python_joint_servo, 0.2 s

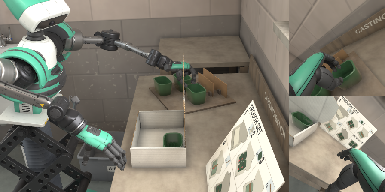R joints 42 127 -52 122 110 -28 2, 384 -475 164, 0 0 -100, 100 0 0, 96, tips 15 -12 123, 21 106 124, 4 106 125, -13 107 122, -28 104 102. L joints 78 46 -79 97 20 -75 82, 654 230 110, 31 13 -94, -86 -37 -34, 22, tips 15 -28 125, 24 -65 125, 6 -65 125, -10 -41 66, -22 -39 60. Torso joints 229. Base. Camera 634 -1414 832, -11 90 -43, 99 9 -6
right.servo_j([0.740, 2.219, -0.916, 2.131, 1.914, -0.494, 0.038])
right.gripper.move(0.096)
right.move_thumb(0.015, -0.012, 0.123)
right.move_index(0.021, 0.106, 0.124)
right.move_middle(0.004, 0.106, 0.125)
right.move_ring(-0.013, 0.107, 0.122)
right.move_little(-0.028, 0.104, 0.102)
left.servo_j([1.370, 0.803, -1.381, 1.689, 0.351, -1.304, 1.438])
left.gripper.move(0.022)
left.move_thumb(0.015, -0.028, 0.125)
left.move_index(0.024, -0.065, 0.125)
left.move_middle(0.006, -0.065, 0.125)
left.move_ring(-0.010, -0.041, 0.066)
left.move_little(-0.022, -0.039, 0.060)
torso.move(0.229)
base.move(0.000, 0.000, 0.000)

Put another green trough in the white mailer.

right.servo_j([0.736, 2.216, -0.916, 2.131, 1.911, -0.492, 0.040])
left.servo_j([1.335, 0.799, -1.418, 1.667, 0.308, -1.257, 1.482])
left.gripper.move(0.018)
left.move_thumb(0.015, -0.032, 0.125)
left.move_index(0.024, -0.062, 0.125)
left.move_middle(0.007, -0.063, 0.125)
left.move_ring(-0.010, -0.041, 0.067)
left.move_little(-0.021, -0.039, 0.060)
torso.move(0.230)
